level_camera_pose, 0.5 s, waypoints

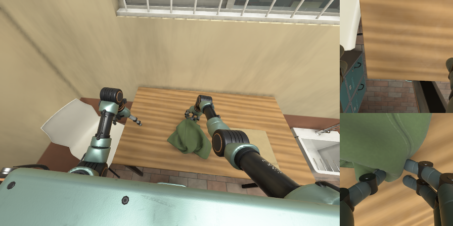R 151 771 482, -19 97 14, -87 -24 43, 21, tips 0 -22 145, 12 17 147, -12 16 147. L -249 630 358, 0 100 0, 99 0 -10, 126, tips 0 75 145, 12 -74 147, -12 -74 147. Base. Camera 831, 0 83 56, 100 0 0
R538693370481597514413476543021t500500500i500500500m500500500 L438658339500600500599500490126t500500500i500500500m500500500 B500500500

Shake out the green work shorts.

R538693370481597514413476543003t500509500i500489500m500491500
